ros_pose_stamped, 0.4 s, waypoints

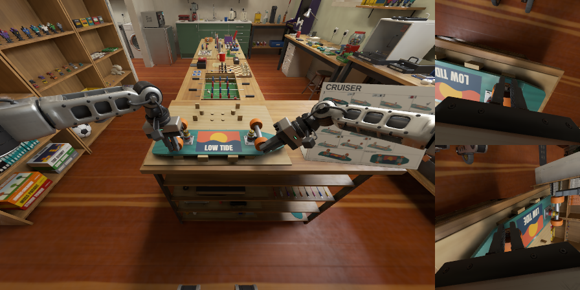R 490 -176 87, 1 69 -72, 0 72 69, 12. L 493 160 88, 1 -12 -99, 1 99 -12, 13. Base. Head 0 45. Camera 121 0 475, 71 0 -71, 0 -100 0
right_pose: {position: {x: 0.4898, y: -0.1755, z: 0.0874}, orientation: {x: 0.001, y: 0.928, z: 0.372, w: 0.003}}
right_gripper: {position: 0.0120}
left_pose: {position: {x: 0.4931, y: 0.1605, z: 0.0881}, orientation: {x: 0.006, y: 0.998, z: -0.062, w: 0.004}}
left_gripper: {position: 0.0133}
base: {forward: 0.0000, left: 0.0000, turn_left: 0.000}
head: {pan: -0.002, tilt: 0.786}

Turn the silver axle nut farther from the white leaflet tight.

right_pose: {position: {x: 0.4899, y: -0.1762, z: 0.0866}, orientation: {x: 0.002, y: 0.900, z: 0.435, w: 0.002}}
right_gripper: {position: 0.0000}
left_pose: {position: {x: 0.4932, y: 0.1596, z: 0.0881}, orientation: {x: 0.010, y: 1.000, z: 0.016, w: 0.002}}
left_gripper: {position: 0.0000}
head: {pan: -0.004, tilt: 0.784}
